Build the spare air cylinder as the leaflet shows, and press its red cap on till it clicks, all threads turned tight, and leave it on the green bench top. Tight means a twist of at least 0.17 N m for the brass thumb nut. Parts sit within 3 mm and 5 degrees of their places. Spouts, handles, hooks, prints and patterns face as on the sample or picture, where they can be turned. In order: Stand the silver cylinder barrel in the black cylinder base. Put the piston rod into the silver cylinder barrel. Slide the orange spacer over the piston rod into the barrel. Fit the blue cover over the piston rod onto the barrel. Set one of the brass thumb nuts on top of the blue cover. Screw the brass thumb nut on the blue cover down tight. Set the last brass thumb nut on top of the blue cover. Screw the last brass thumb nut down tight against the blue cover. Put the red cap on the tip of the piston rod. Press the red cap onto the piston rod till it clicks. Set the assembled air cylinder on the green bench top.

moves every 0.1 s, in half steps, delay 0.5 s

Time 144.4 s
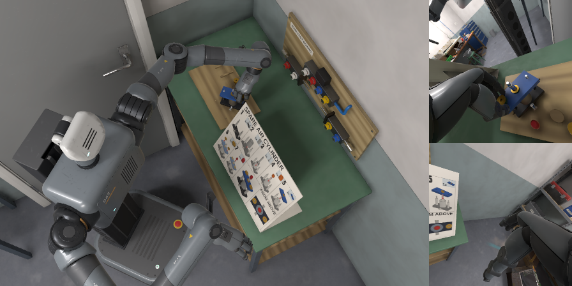C566 R501860327500600500591500459096t517487622i529606624m506607625r482607621e428816261 L514908489500600500556500583025t519474623i525432625m506433625r487459559e451832485

hold
Lr500500502
hold
hold
hold
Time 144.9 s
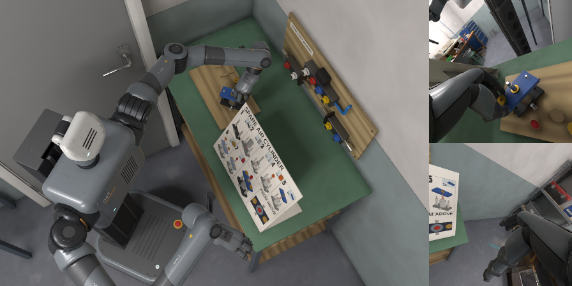C566 R501860327500600500591500459096t517487622i529606624m506607625r482607621e428816261 L514908489500600500556500583028t518475623i526430625m506431625r487460564e451832485

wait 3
L500498500500490500500
L499496498500476500500
L499496498500454500500
L499496498499432498500e455484523
L499498498499420498500
L499498498497422500500t500498500i500505499m500503500
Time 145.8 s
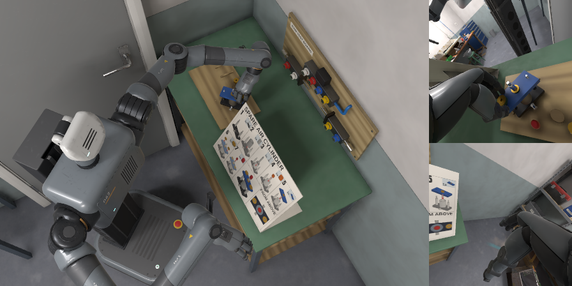C566 R501860327500600500591500459096t517487622i529606624m506607625r482607621e428816261 L514908489500600500556500583028t517475623i526430625m506431625r487460567e451832485

L499500498497442500500t500496500i499506499m500505500
L500502500500468500500m500505500
L500502500500494500500t499497500m500504500
L500502500500514500500t500501500i500499500m500501500
